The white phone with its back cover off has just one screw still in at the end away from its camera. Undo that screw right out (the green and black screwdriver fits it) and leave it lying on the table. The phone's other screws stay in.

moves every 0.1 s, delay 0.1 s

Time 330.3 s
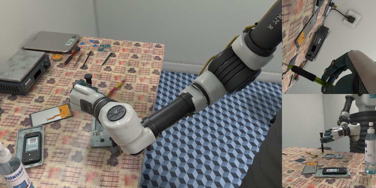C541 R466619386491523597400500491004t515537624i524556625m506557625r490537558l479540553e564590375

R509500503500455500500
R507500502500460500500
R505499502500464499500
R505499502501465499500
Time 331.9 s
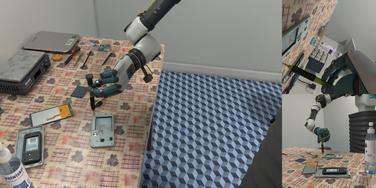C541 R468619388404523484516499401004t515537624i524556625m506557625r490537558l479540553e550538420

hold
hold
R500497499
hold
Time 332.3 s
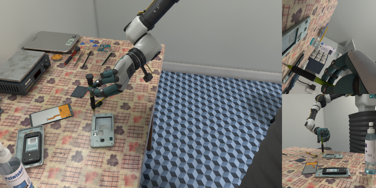C541 R468619387404523484517500401005t515537624i524556625m506557625r490537558l479540553e549537420

R500496498
R500496498
R500496498
R501496499
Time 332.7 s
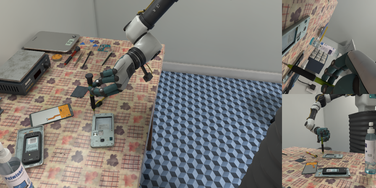C541 R468619387404523484517500401005t515537624i524556625m506557625r490537558l479540553e549537420

R501495499
R501494499
hold
hold
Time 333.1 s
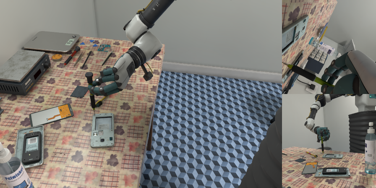C541 R468618388404523484517500401005t515537624i524556625m506557625r490537558l479540553e548535420

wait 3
R500497498
hold
hold
R500498498
hold
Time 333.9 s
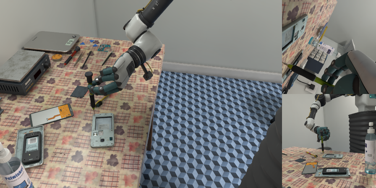C541 R468617387404523484517500401005t515537624i524556625m506557625r490537558l479540553e548535420

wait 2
R500497498500505500500
R500497497500510500500
R501496496499515499500
R500496495499519499500
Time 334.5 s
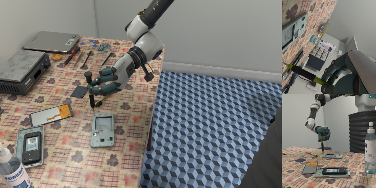C541 R468617387403523490510500401005t515537624i524556625m506557625r490537558l479540553e548534420

R500496495499520499500
R500496496500520500500
R500496497500520500500
R499496496499520499500
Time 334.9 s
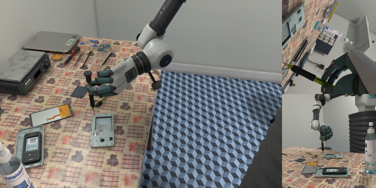C541 R468616387404524516483499401005t515537624i524556625m506557625r490537558l479540553e551534422

R499496496499519499500
R498496496500519500500
R498496496500520500500
R498496496499520500500
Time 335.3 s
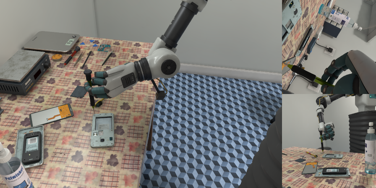C541 R468616387413526542457498410005t515537624i524556625m506557625r490537558l479540553e559542422

R498496496499520500500
R498497496500520499500
R497497496500520499500
R497496497500519499500
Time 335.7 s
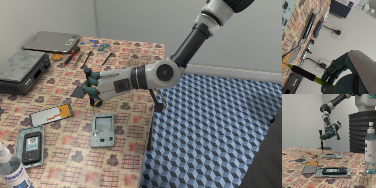C541 R467615387429527565432497426005t515537624i524556625m506557625r490537558l479540553e570559416

R497496497500519499500
R497497497500520499500
R497497497500520500500
R497497498500520499500
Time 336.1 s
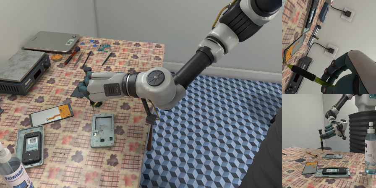C541 R467614387450529581415498448005t515537624i524556625m506557625r490537558l479540553e573574403

R497497498500520499500
R497497498499520499500
R497497498499519500500
R496496500497518499500
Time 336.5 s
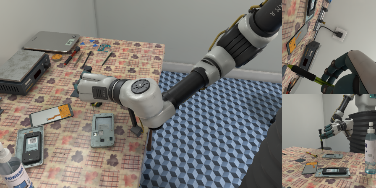C541 R467614387475530592403499474005t515537624i524556625m506557625r490537558l479540553e569584389

R496496503491512499500
R496496506485506500500
R497497508481502501500
R497498509480502501500
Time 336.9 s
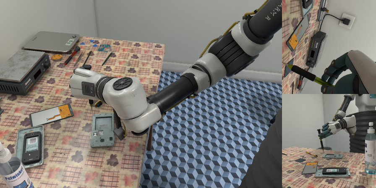C541 R465613389492544589400497492005t515537624i524556625m506557625r490537558l479540553e562584387

R497499508480502501500
R496500507480502500500
R496502506480501500500
R496504506480502501500
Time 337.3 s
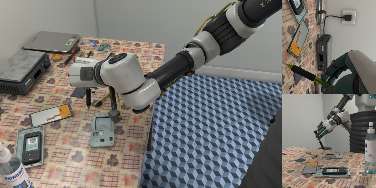C541 R464615391493565576400495496005t515537624i524556625m506557625r490537558l479540553e559576398

R497505505480502501500
R497506505480502500500
R497509503480502500500
R496512502480502500500
